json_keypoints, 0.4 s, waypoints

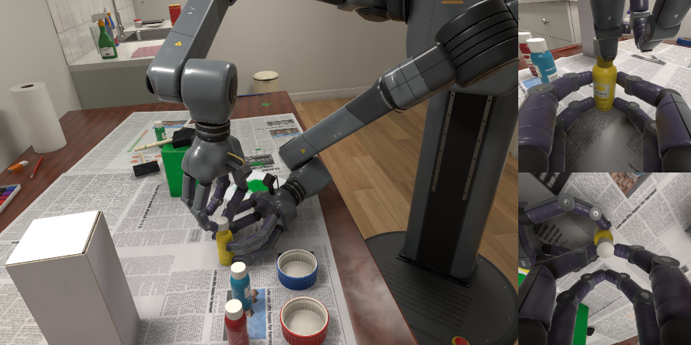R 685 -271 111, 4 -12 -99, 100 -7 5, 19, tips 22 -18 175, 22 21 175, -22 7 176, -22 -6 176. L 680 -248 36, 97 -14 -19, -14 -99 0, 26, tips 22 22 175, 22 -23 175, -22 -22 175, -22 22 175. Camera 1059 197 536, -64 -58 -49, -64 76 -7
{"right": {"points": [680.5, -256.0, 230.2, 665.9, -269.3, 110.3, 704.8, -272.0, 112.2], "thumb": [22.0, -17.6, 175.1], "index": [22.1, 20.6, 175.1], "middle": [-22.1, 6.9, 176.2], "ring": [-22.1, -5.8, 176.3]}, "left": {"points": [562.9, -231.2, 58.8, 676.4, -270.5, 35.7, 682.8, -224.5, 35.9], "thumb": [22.1, 22.4, 175.4], "index": [22.1, -23.2, 175.4], "middle": [-22.1, -22.1, 175.0], "ring": [-22.1, 21.6, 175.3]}}

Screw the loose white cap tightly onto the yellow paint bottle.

{"right": {"points": [681.3, -256.4, 229.3, 673.0, -269.8, 109.7, 697.5, -271.5, 110.7], "thumb": [22.1, 2.0, 165.7], "index": [22.1, -10.2, 160.3], "middle": [-22.1, -24.2, 158.0], "ring": [-22.1, 25.4, 157.7]}, "left": {"points": [563.8, -231.1, 58.6, 678.2, -263.2, 35.6, 682.7, -231.5, 35.7], "thumb": [22.1, 2.6, 167.5], "index": [22.1, 5.6, 162.8], "middle": [-22.1, 5.9, 162.6], "ring": [-22.1, -6.1, 162.5]}}
